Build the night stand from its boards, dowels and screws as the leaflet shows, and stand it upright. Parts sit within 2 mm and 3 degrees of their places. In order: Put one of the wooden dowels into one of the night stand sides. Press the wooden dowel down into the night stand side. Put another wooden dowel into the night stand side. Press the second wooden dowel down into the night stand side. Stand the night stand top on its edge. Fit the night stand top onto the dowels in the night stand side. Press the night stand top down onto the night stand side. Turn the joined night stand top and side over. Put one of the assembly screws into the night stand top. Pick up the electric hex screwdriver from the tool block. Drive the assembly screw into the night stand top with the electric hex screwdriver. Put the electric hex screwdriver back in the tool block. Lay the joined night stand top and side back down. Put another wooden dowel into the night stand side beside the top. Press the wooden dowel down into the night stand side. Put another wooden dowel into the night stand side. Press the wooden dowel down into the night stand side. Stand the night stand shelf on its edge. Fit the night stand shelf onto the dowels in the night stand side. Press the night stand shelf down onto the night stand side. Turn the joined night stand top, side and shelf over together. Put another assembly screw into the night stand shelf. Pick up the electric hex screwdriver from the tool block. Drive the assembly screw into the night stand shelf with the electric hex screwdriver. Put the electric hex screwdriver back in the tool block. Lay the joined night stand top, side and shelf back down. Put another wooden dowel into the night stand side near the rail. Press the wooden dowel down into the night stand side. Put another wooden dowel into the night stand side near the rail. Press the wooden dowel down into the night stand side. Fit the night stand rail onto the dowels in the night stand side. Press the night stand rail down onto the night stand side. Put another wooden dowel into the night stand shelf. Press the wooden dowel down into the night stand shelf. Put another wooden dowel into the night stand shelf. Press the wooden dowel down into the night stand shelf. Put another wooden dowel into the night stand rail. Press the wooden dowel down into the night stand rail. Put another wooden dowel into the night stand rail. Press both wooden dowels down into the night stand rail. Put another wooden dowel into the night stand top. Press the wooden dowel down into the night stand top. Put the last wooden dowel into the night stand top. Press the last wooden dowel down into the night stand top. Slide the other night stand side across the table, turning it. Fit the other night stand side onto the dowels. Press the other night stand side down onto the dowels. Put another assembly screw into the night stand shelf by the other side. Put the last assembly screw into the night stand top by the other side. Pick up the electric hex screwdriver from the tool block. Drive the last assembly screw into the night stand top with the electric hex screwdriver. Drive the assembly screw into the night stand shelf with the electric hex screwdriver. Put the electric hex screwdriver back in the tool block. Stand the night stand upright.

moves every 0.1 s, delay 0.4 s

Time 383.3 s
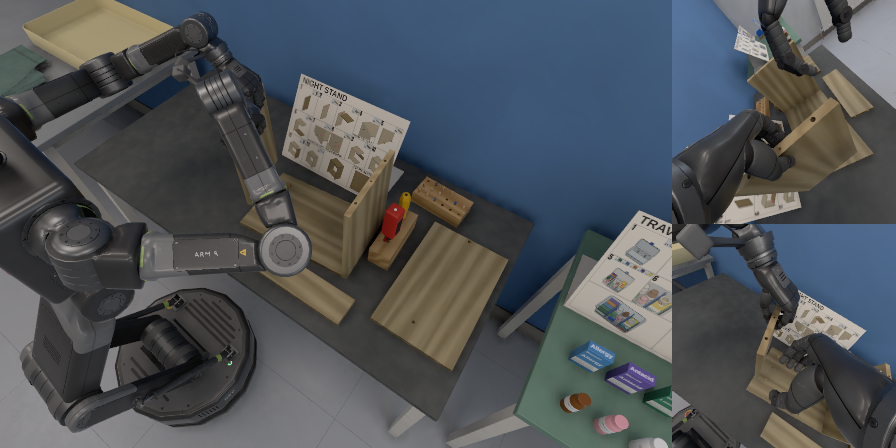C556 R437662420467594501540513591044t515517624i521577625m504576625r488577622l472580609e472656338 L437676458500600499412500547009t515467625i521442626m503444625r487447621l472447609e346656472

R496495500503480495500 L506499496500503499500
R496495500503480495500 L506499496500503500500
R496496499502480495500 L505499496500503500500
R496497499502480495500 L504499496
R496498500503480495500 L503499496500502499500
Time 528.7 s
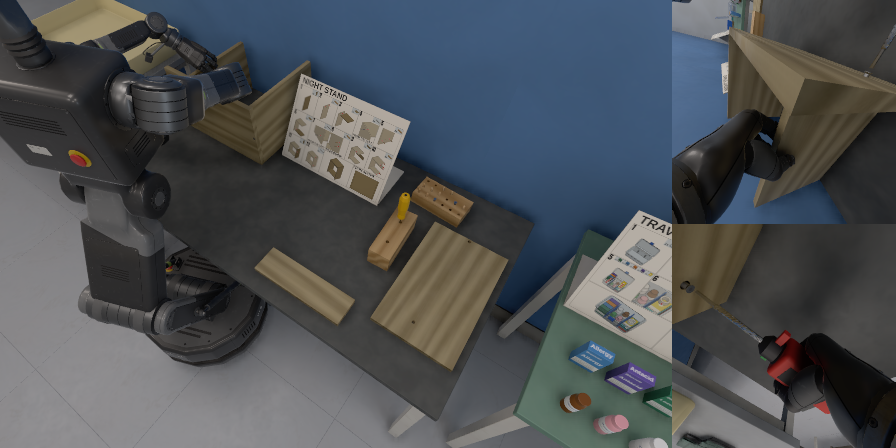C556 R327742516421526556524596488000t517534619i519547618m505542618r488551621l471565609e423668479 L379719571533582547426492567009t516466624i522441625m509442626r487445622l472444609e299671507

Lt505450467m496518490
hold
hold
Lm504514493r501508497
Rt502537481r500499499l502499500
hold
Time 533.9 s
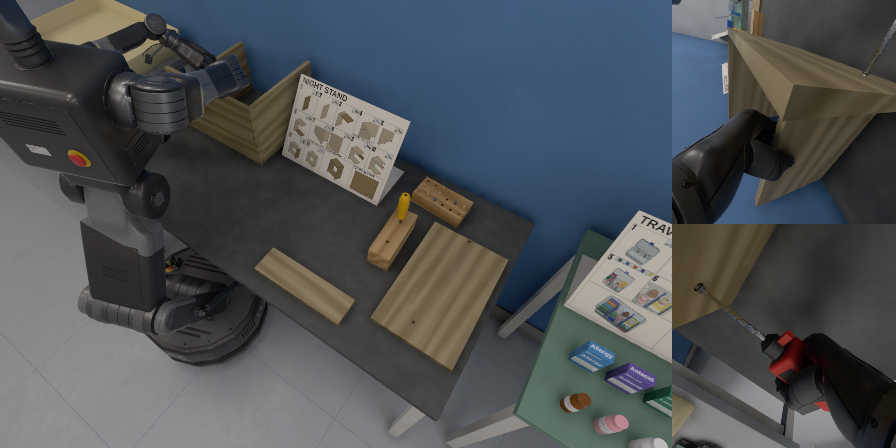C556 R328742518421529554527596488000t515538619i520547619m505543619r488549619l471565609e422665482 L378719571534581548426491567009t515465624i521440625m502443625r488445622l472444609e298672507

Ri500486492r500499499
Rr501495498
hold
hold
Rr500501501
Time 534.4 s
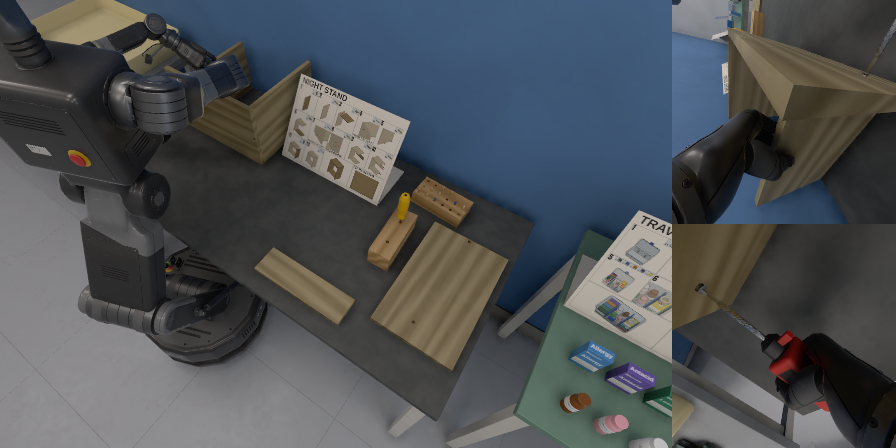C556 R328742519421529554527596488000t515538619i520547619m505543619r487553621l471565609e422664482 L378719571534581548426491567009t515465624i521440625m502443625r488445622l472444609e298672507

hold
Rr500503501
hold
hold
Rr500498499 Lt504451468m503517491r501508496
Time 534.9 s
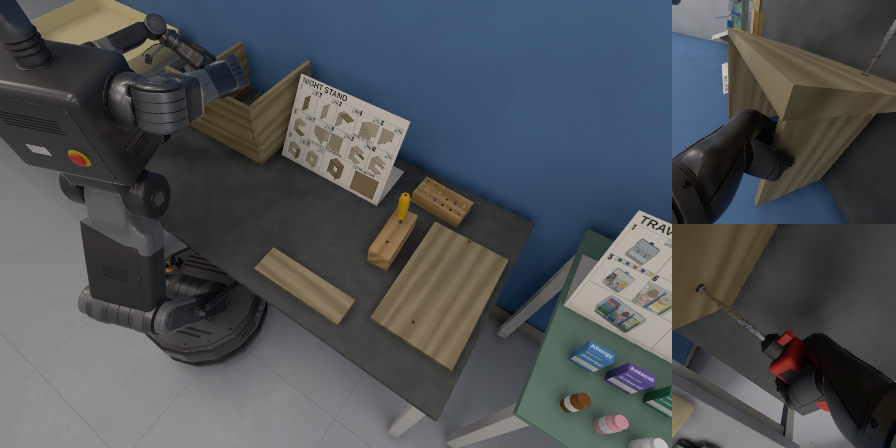C556 R328742519421529554527595488000t515538619i520547619m505543619r488548619l471565609e422664482 L378719571534581548426491567009t515465624i521440625m502443625r488445622l472444609e298672507

Rr500496498
hold
Rr500499500
Rr500502501
hold
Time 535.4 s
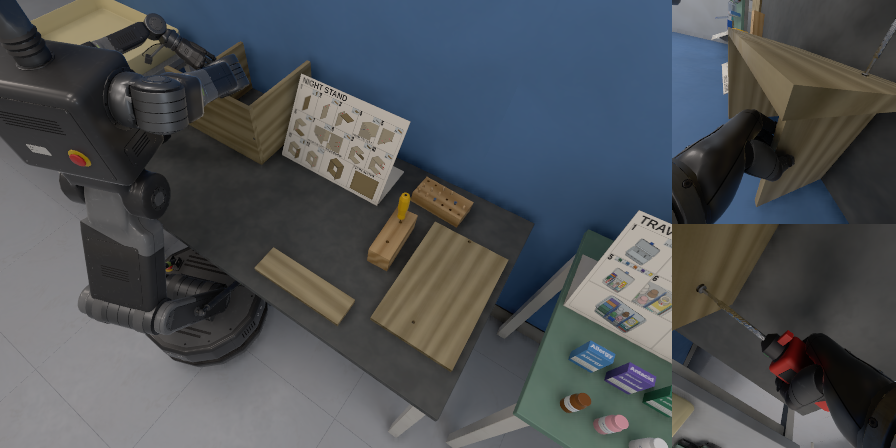C556 R328742519421529554527595488000t515538619i520547619m505543619r488551620l471565609e422664482 L378719571534581548426491567009t515465624i521440625m501443625r488445622l472444609e298672507

hold
hold
Lm505518490
hold
hold
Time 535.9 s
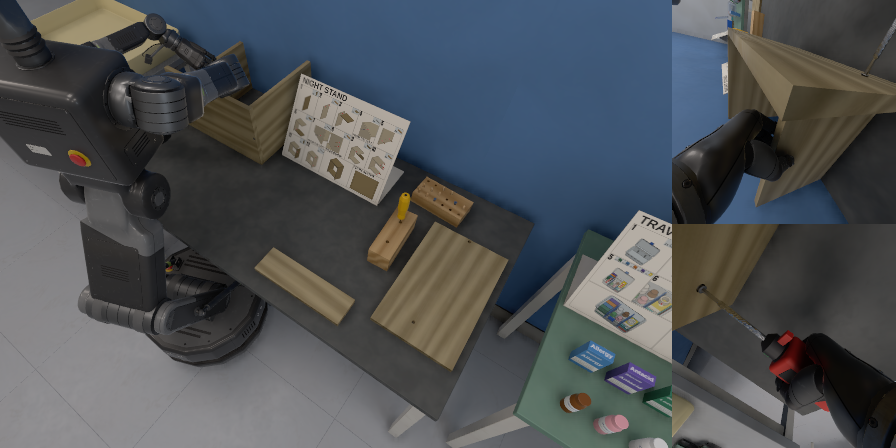C556 R328742519421529554527595488000t515538619i520547619m505543619r488549620l471565609e422664482 L378720571534581548426491567009t514466624i521440625m500443625r488445622l472444609e298672507

hold
hold
hold
hold
R507498503
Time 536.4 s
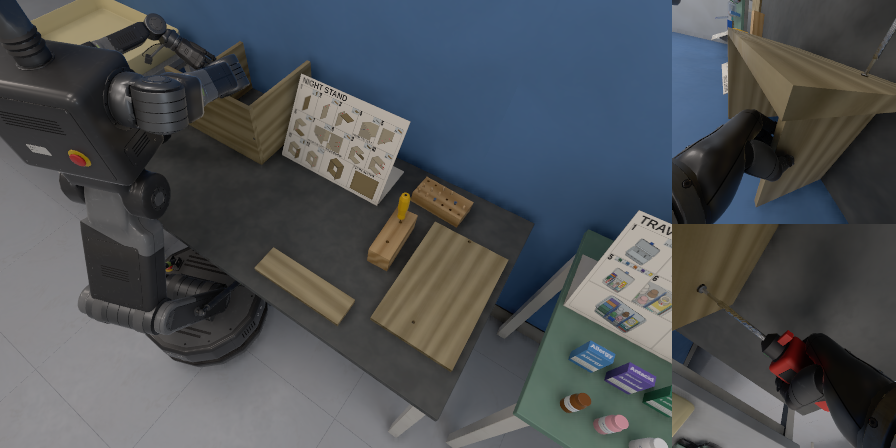C556 R328742519421529554527596488000t516538619i520547619m505543619r488549620l471565609e422664482 L378720571534581548426491567009t514466624i521440625m500443625r488445622l472444609e298672507

R507498504
hold
R507499505
Lt504451468m505519490r500507497
hold
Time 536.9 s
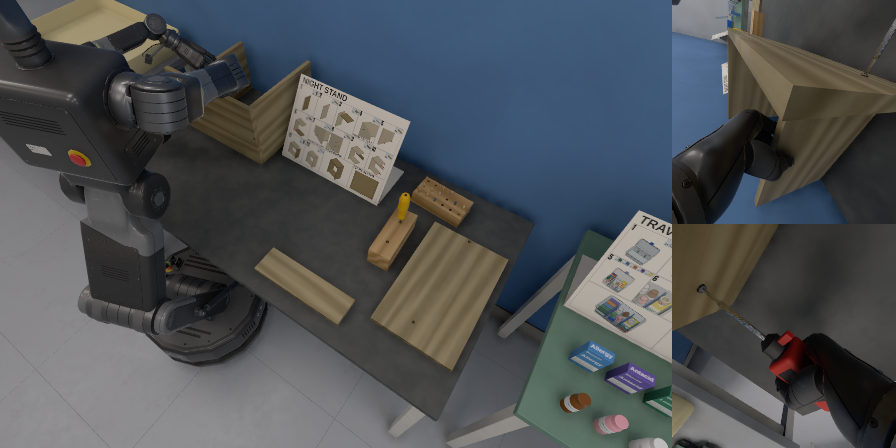C556 R329742519421529554527596488000t515538619i520547619m505543619r488549620l471565609e422664482 L378720571534581548426491567009t514466624i521440625m500443625r488445622l472444609e298672507

R508499505
hold
R508499506t504532482i500485491r500499500
hold
hold
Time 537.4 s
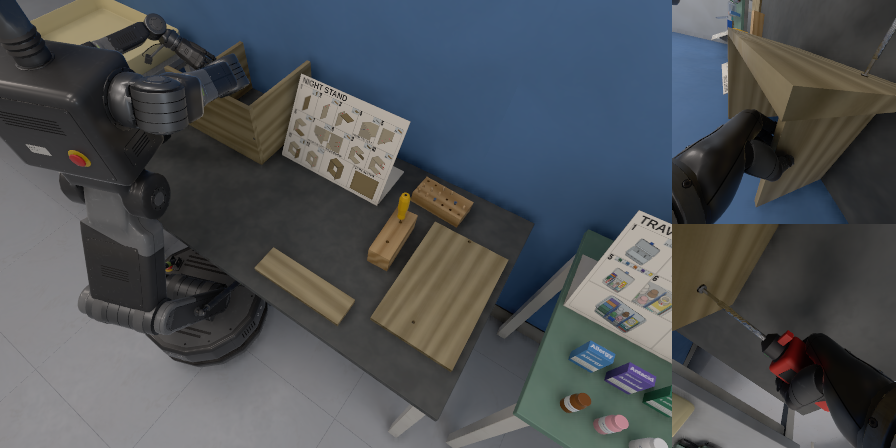C556 R328742519421529554527596488000t515538619i520547619m505543619r488549620l471565609e422664482 L378720571534581548426491567009t514466624i521440625m501443625r487445622l472444609e298672507

R509499506r500502501
hold
L498498495
R509499506
hold
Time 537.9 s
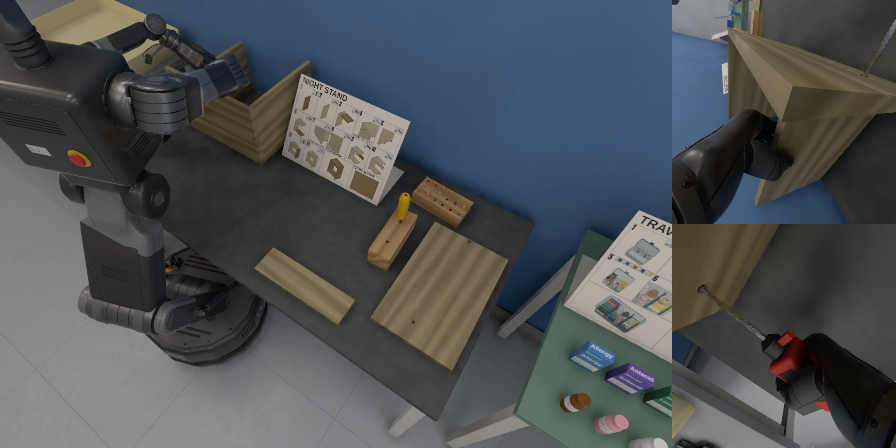C556 R329742519421529554527595488000t515538619i520547618m505543619r488549620l471565609e422664482 L378720571534581548426491567009t514466624i521440625m502443625r486445622l472444609e298672507

hold
hold
hold
hold
hold
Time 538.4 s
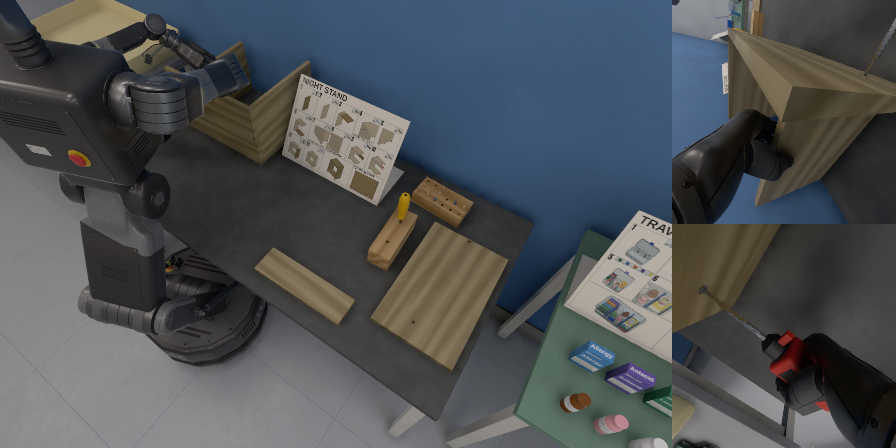C556 R329742519421530554527595488000t515538619i520547618m505543619r488551621l471565609e422664482 L378720571534581548426491567009t514466624i521440625m501443626r486445622l472444609e298672507

hold
hold
hold
hold
hold
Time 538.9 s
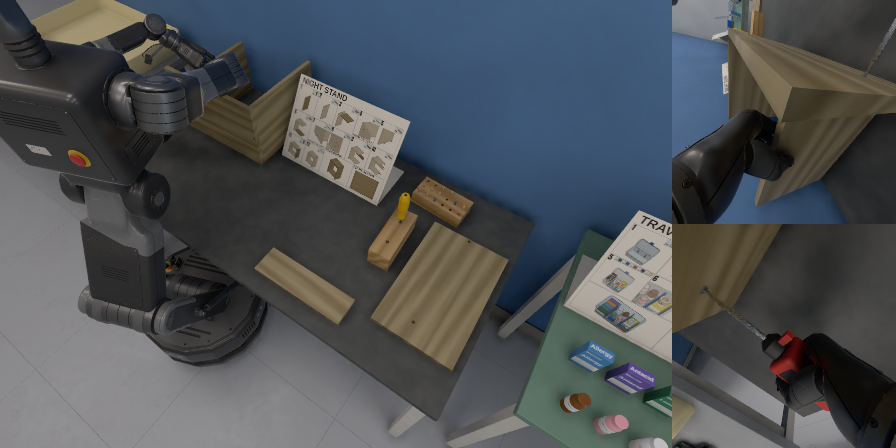C556 R329742519421530554528595488000t515538619i520547618m505543619r488551621l471565609e422663482 L378720571534581548426491567009t514466624i521440625m501443626r486445622l472444609e298672507

R504499501 L499499496
R500499498
R498499496501501502500e504511494 L499498497
R499498495500500500500e503507496
R499498495e504509495
R497497495e505512493
R496498493 L501499499
R495498491
R493498488t504531483i500483490r500499499l500499500
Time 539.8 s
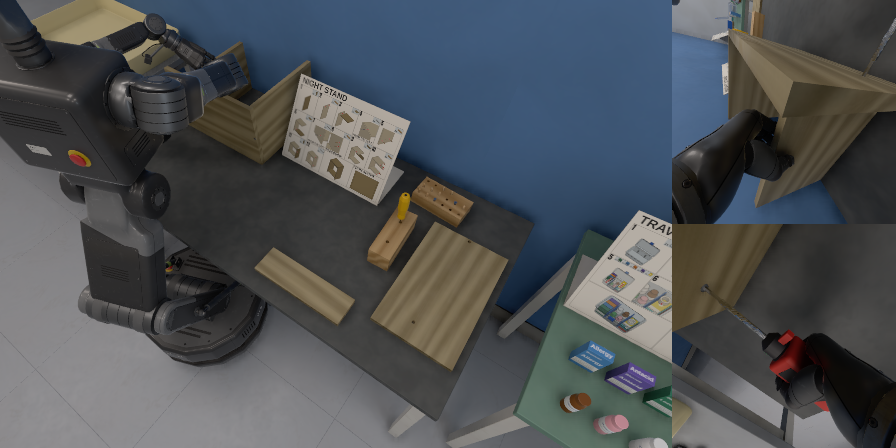C556 R329743519422533553531594487000t516539619i520548619m505543619r488551621l471565609e421664482 L378720570534581548426492567009t514465624i521440625m502443626r486445622l472444609e298672507

R491498486500501502500
R489497484
R494498489r500498499l502498500
Lt502451468m503518490
R499499497
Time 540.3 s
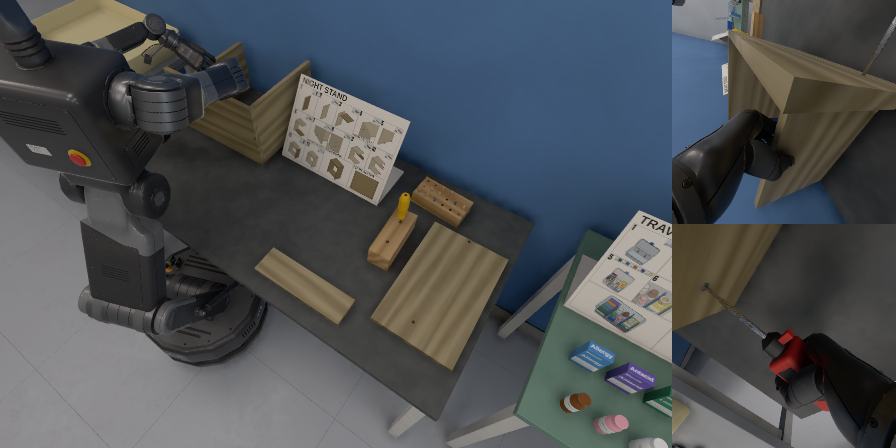C556 R328743518422532553530594488000t517539619i520548619m505543619r488550620l471564609e422666481 L378720570534581547426491567009t515465624i521440625m502443625r487445622l472444609e297672507

Rr500501500 L501499500m502517491
Lm498514493
Lm496513494
Rt503531483r500498500
Lm500516491r502507497
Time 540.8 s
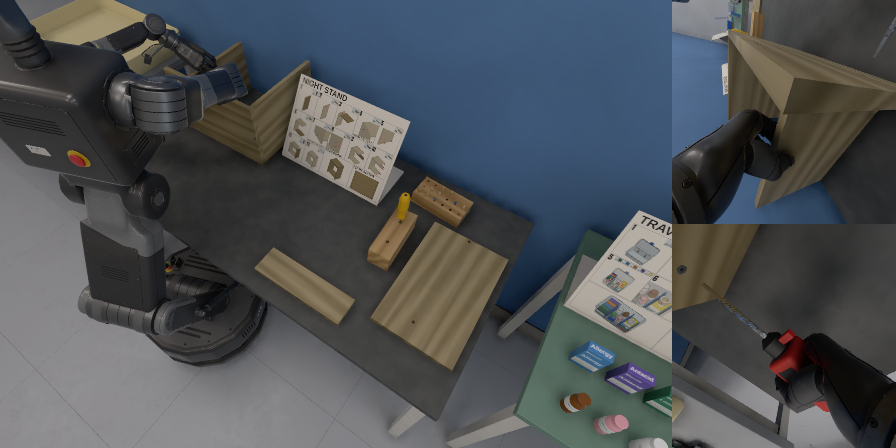C556 R325742513421531554528595487000t517538619i520548619m505543619r488548619l471564609e421669480 L378719570534581548426491567009t515466624i521440625m507442626r487445622l472444609e298672507

Lm501518491
Rr500504502
Rr499506502
Lm504519489
Rr500499499
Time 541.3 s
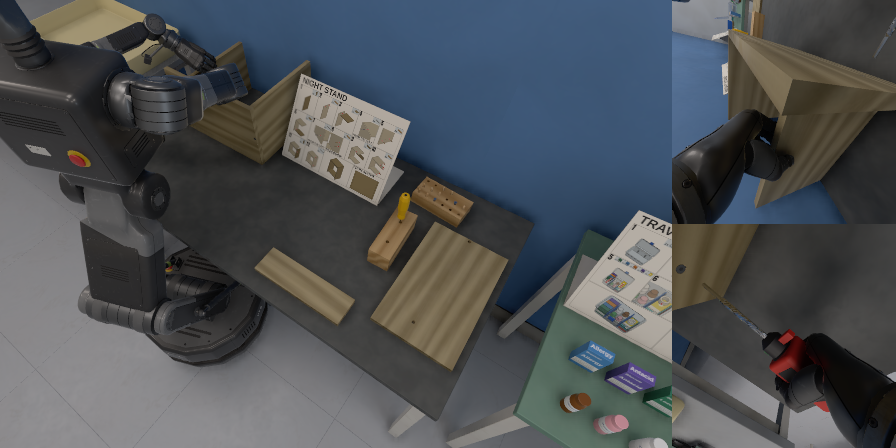C556 R324742513422531554528595487000t517538619i520548619m505543619r488548619l471564609e421669480 L378720570534581548426492567009t514465624i521440625m504442626r487445622l472444609e298672507

Rr501495498 Lt499469486i499517493m503512494r501504498
Lt500497500i500502500m499501500r500501500
Lt500501500i500499500m499499500r500499500l500499500
Rr500502501 Lt500501500i500498500m499498500r500498500l500498500
Lt499501499i500498499m499498499r500497500l500497500
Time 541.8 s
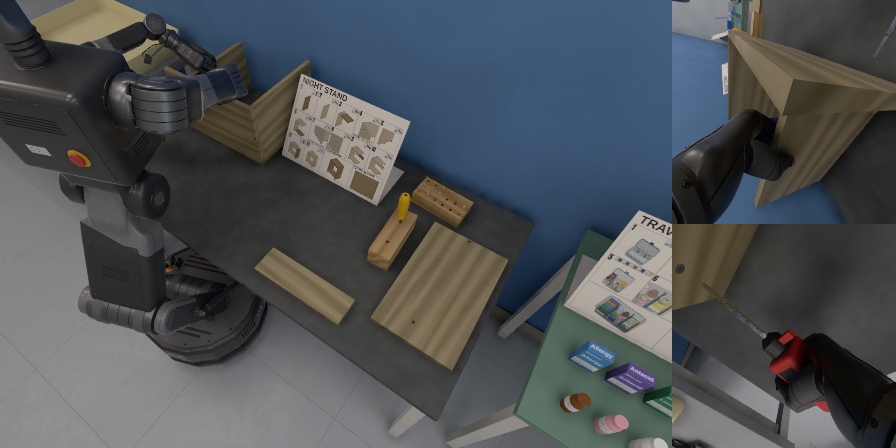C556 R325742513422531554528595487000t517538619i520548619m505543619r487552621l471564609e421669480 L378720570534581548426491567009t515465624i521440625m502443626r487445622l472444609e298672507

Lt499502499i500498499m499498499r500497500l500497500
Lt499507500i500492500m500492500r500491500l500492500
Rt502531483r500499499 Lt500510500i500487500m501488500l500486500
Li500491501m501491500r500494499
Lt501504500i500498500r500493500l500492500
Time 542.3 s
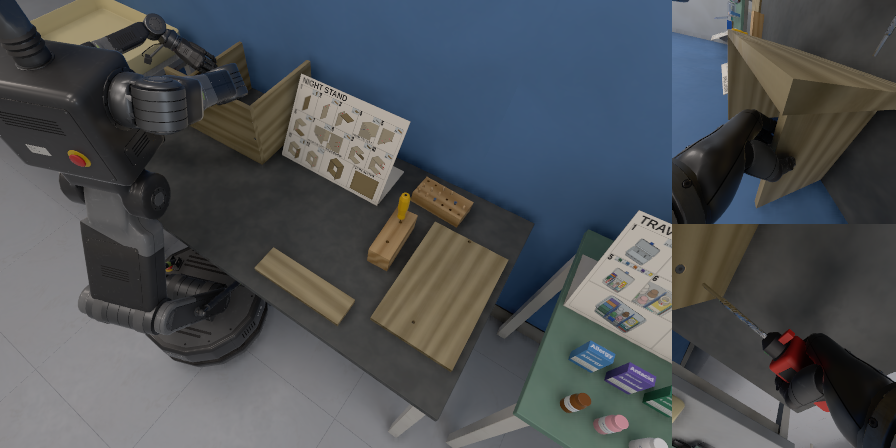C556 R325742513422531554528595487000t517538619i520548619m505543619r488549620l471564609e421669480 L378720570534581548426491567015t515468624i521437625m501440626r487442622l472442609e298672507

Rr500498499 Li500503500m503499500
hold
hold
Rr500500501
hold
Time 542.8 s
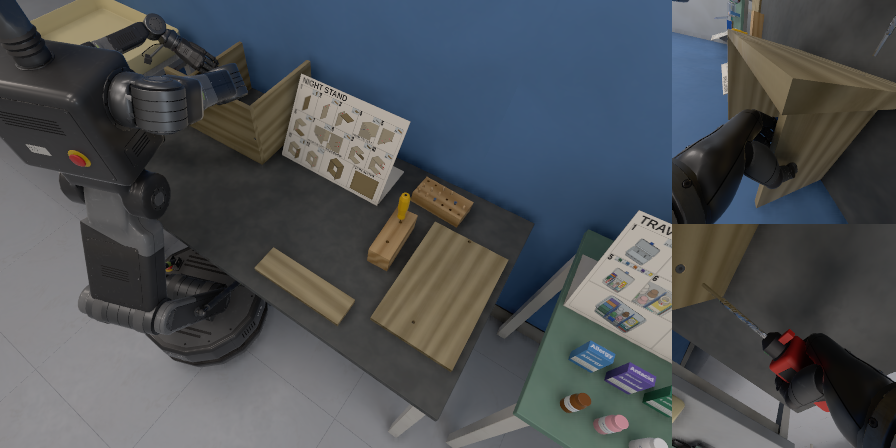C556 R325742513422531554528595487000t516538619i520547619m505543619r488549619l471564609e421669480 L378720570534581548426491567036t515478624i521426625m501429625r487432621l472428609e298672507

Rr500502501
Rr499505502
L500497498
R500498496r500501500 L496486492
R499497493 L491474484
R498497490i500483489r501497498 L488463481e469493501
R498497489r501496498 L488459482
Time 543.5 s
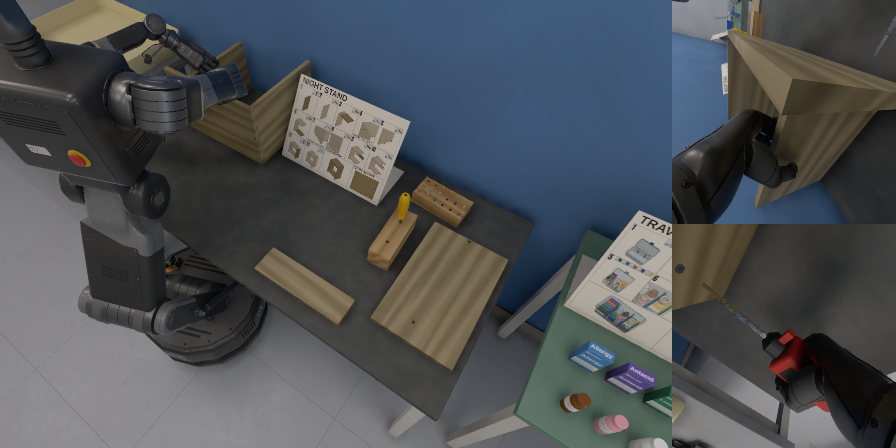C556 R325742513422531554528595487000t516538619i520547619m505543619r488550620l471564609e421669480 L378720570534581548426491567035t515478624i521429625m504429625r487429622l472427609e298672507

R499497489 L491454486
R499496491 L495454489
R500497494 L498467493
hold
L500497499
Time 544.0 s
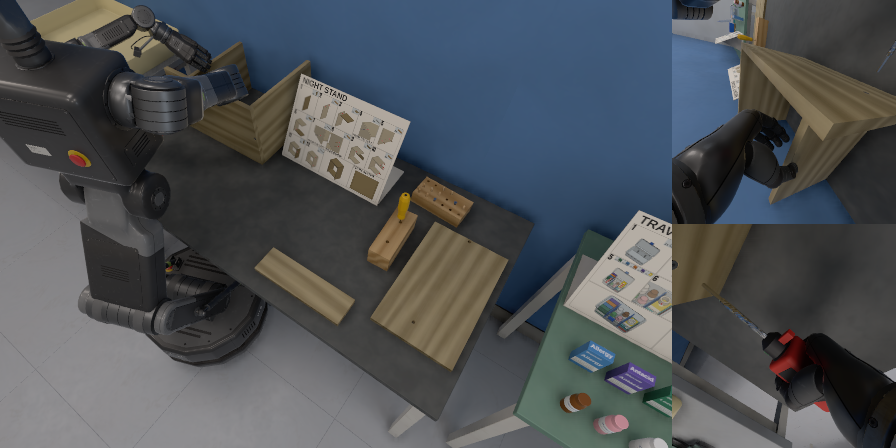C556 R324742511422531554528595487000t516538619i520547618m505543619r489549619l471564609e421670479 L374708565534581548426491567035t515478624i521429625m504429625r487429622l472427609e287670507

hold
hold
B498497498
B493488491
B485475482
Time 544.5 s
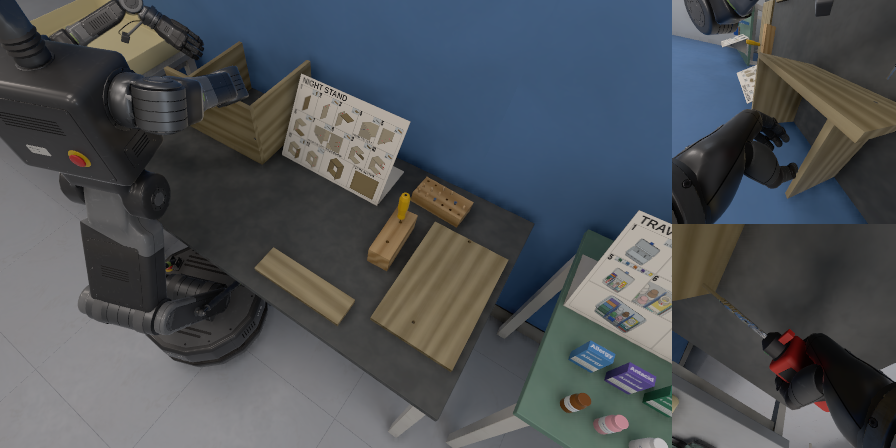C556 R323741508422531554528595487000t516538619i520547618m505543619r489547619l471564609e421670479 L372695562534581548426491567035t515478624i521429625m504429625r487429622l472427609e283666508

R504497496 B478463473
B472455468
B470451465
B472454467
B477463473
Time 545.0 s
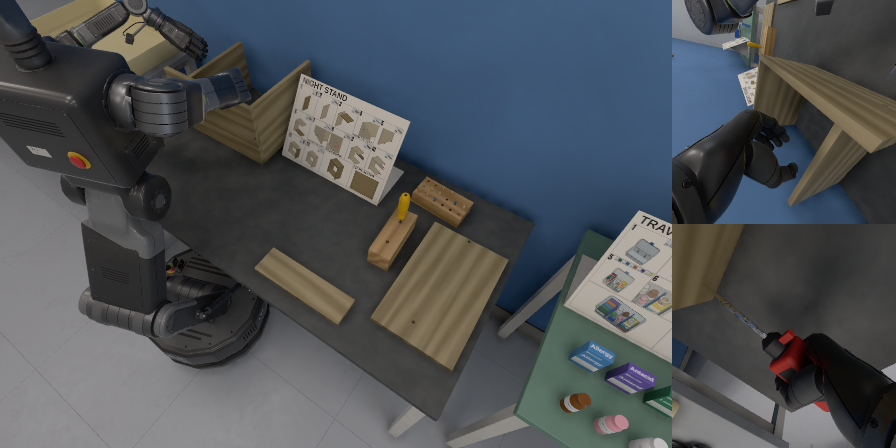C556 R328742506423531556528595486000t516538619i520547618m505543619r489547619l471564609e427670473 L378696559535581547428492569035t515478624i521429625m504429625r487429622l472427609e290666506

B484474481
B493489491
hold
hold
hold
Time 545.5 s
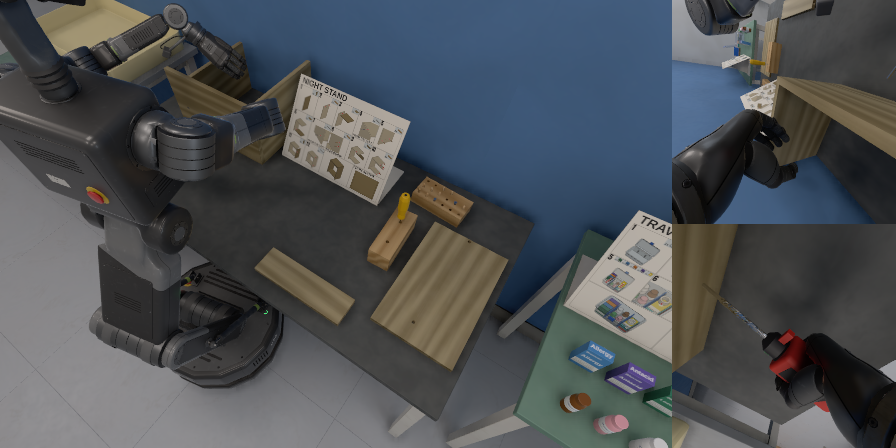C556 R359741486430530564526595484000t516538619i520547618m505543619r489547619l471564609e450670444 L415695532540581543436490577035t515478624i521429625m504429625r487429622l472427609e318666493

L503498496
hold
hold
hold
hold
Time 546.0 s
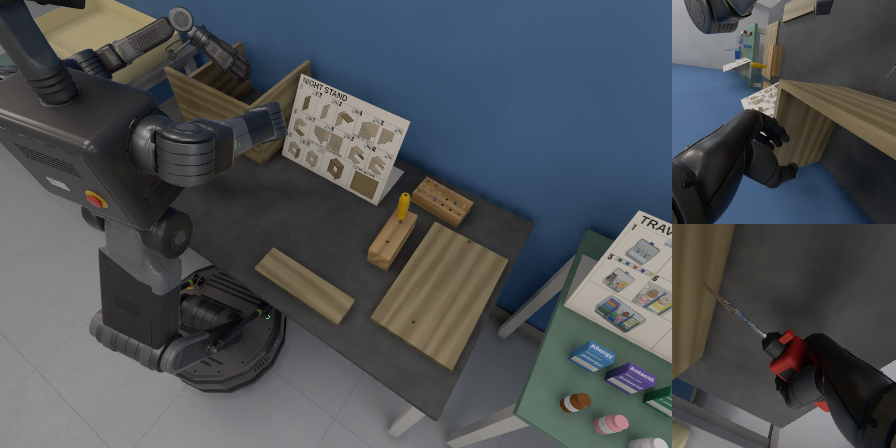C556 R360742486431531565526595483000t516538619i520547618m505543619r489547619l471564609e453670440 L417696531541581542437492578035t515478624i521429625m504429625r487429622l472427609e322666491

hold
hold
hold
R504500497501504500500
R508502496501509500500
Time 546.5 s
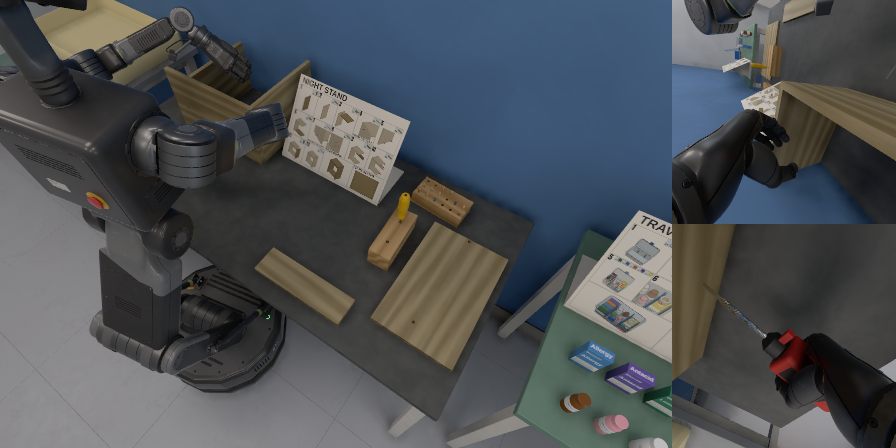C556 R361741485431531565526595483000t516538619i520547618m505543619r489547619l471564609e453670440 L418695530541581542438491578035t515478624i521429625m504429625r487429622l472427609e322666491

R514503494502515500500
R519503493504519500500
R525502493505521501500
R529499494505521502500
R535496495505521502500
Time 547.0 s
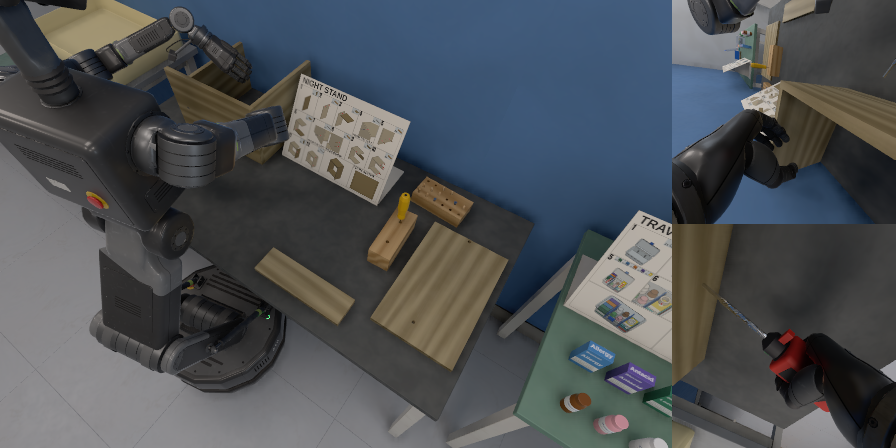C556 R362742484434530569525595483000t516538619i520547618m505543619r489547619l471564609e454673439 L418695530541581542438491578035t515478624i521429625m504429625r487429622l472427609e322666491

R538494495506521503500
R542491495507520503500
R546489494508520504500
R551486493508519505500
R553485492509519505500
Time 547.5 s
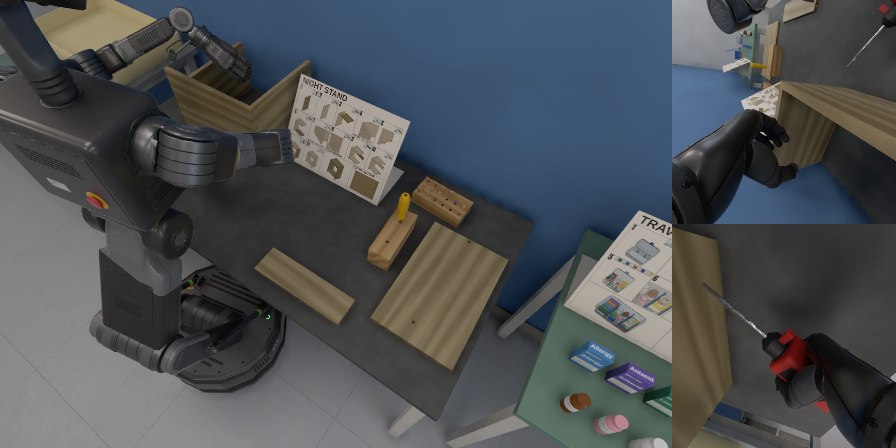C556 R375742483460523589517597483000t516538619i520547618m505543619r489547618l471564609e458682429 L418695530541581542438491578035t515478624i521429625m504429625r487429622l472427609e322666491

R555483491510518506500
R555483489510517507500
R556482486511515507500
R555482483511514508500
R554482480512513509500
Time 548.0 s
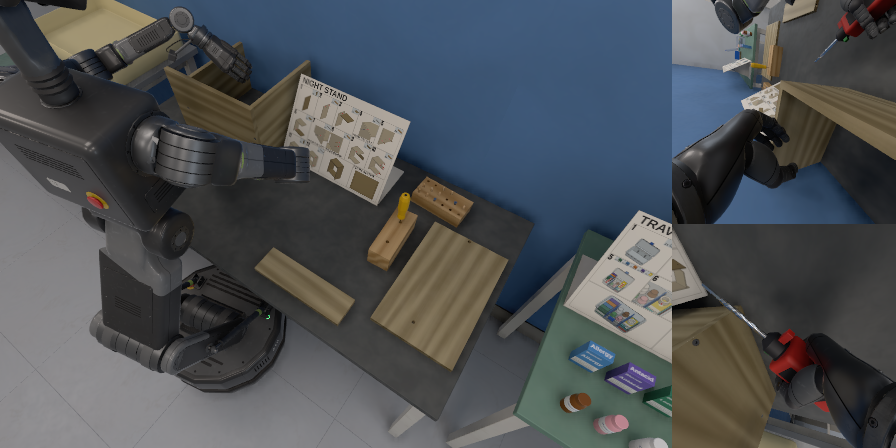C556 R399737480489509599506599491000t516538619i520547618m505543619r489547618l471564609e470686417 L418695530541581542438491578035t515478624i521429625m504429625r487429622l472427609e322666491

R552482477512512510500
R551483473512511511500
R550484470512509511500e528479453
R548485466513508512500e527475452
R546486464513506514500e523472451
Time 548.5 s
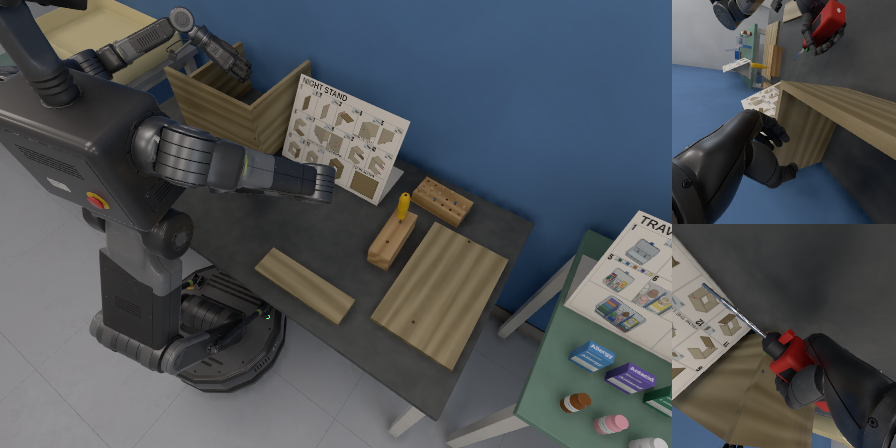C556 R427728474514492599493599509000t516538619i520547618m505543619r489547618l471564609e486683399 L418695530541581542438491578035t515478624i521429625m504429625r487429622l472427609e322666491

R544487461512505515500e520469450
R543488459512504516500e517465451
R541489457511502517500e513462454
R541489457511501518500e511459458
R542489457510500518500
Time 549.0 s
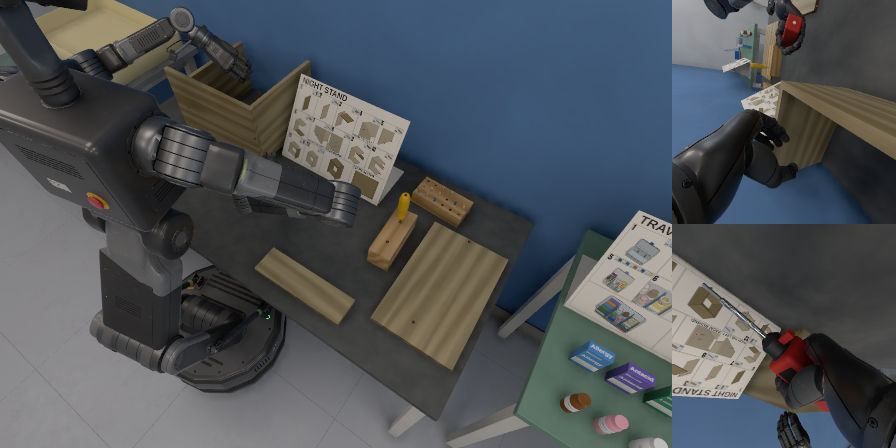C556 R451721459532476592477592532000t516538619i520547618m505543619r489547618l471564609e499673376 L418695530541581542438491578035t515478624i521429625m504429625r487429622l472427609e322666491

R542489459509499519500
R544489461508498520500
R545489464507497520500
R548488467506497520500
R549487470505496520500
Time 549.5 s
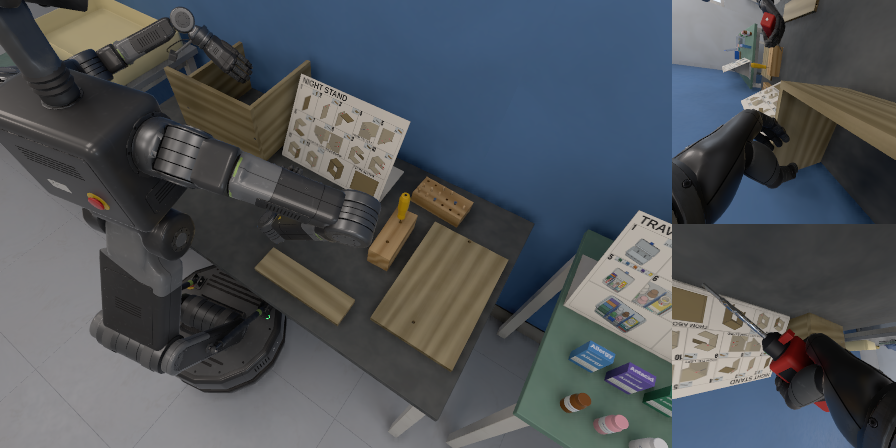C556 R472715438543471585454574549000t516538619i520547618m505543619r489547618l471564609e505655354 L418695530541581542438491578035t515478624i521429625m504429625r487429622l472427609e322666491

R553485474504496520500
R555485478502496520500
R557483483501496519500
R557483486500496519500
R553483490500496516500
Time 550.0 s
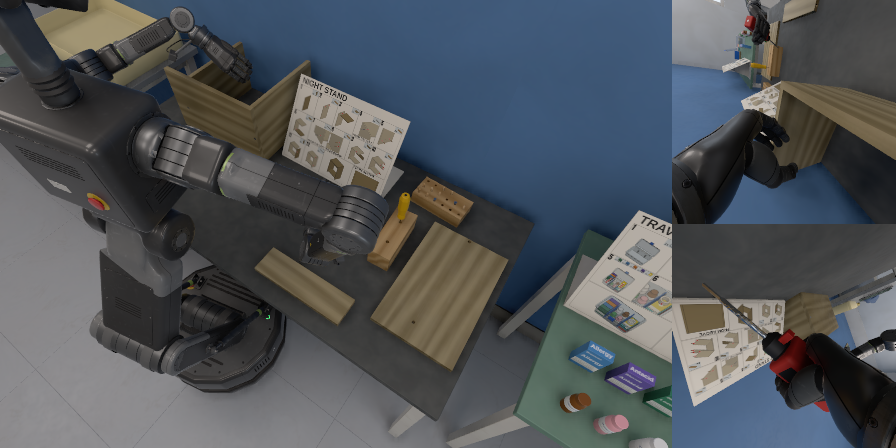C556 R495711420548476585431549553000t516538619i520547618m505543619r489547618l471564609e504636342 L418695530541581542438491578035t515478624i521429625m504429625r487429622l472427609e322666491

R548484493499497514500
R543485496499497512500
R538487498499498510500
R533492499499498509500
R528497499499499507500
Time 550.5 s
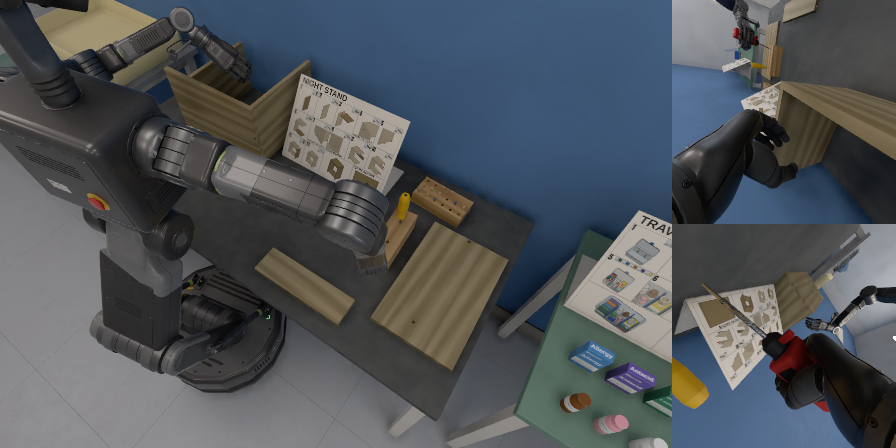C556 R522704412546489588416524548000t516538619i520547618m505543619r489547618l471564609e503628338 L418695530541581542438491578035t515478624i521429625m504429625r487429622l472427609e322666491

R517506499499499505500
R507512499
R500514500
R499510500
R498505500
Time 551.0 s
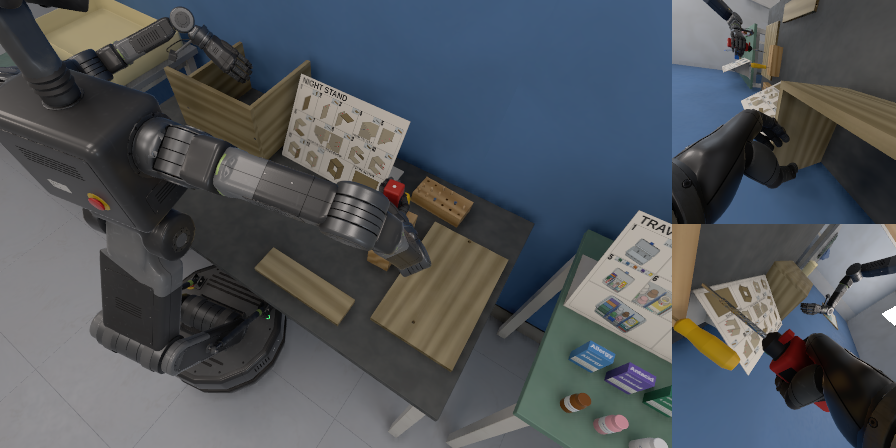C556 R540700410543497590411510543000t516538619i520547618m505543619r489547618l471564609e504631340 L418695530541581542438491578035t515478624i521429625m504429625r487429622l472427609e322666491

R498501499499501500500
hold
hold
hold
hold
